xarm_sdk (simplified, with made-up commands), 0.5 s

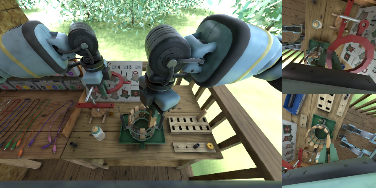R 389 -40 295, -1 1 -100, -85 -52 0, 9. L 502 155 274, 0 -1 -100, 100 0 0, 17. Base. Head 0 48. Camera 208 1 589, 67 0 -75, 0 -100 0
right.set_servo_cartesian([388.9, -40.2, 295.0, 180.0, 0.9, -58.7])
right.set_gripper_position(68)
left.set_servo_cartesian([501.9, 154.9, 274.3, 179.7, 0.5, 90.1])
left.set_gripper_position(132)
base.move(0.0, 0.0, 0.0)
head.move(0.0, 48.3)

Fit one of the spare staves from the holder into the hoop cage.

right.set_servo_cartesian([388.9, -35.2, 283.0, 180.0, 0.9, -60.2])
right.set_gripper_position(0)
left.set_servo_cartesian([501.8, 154.2, 274.6, 179.5, 0.5, 90.1])
left.set_gripper_position(3)
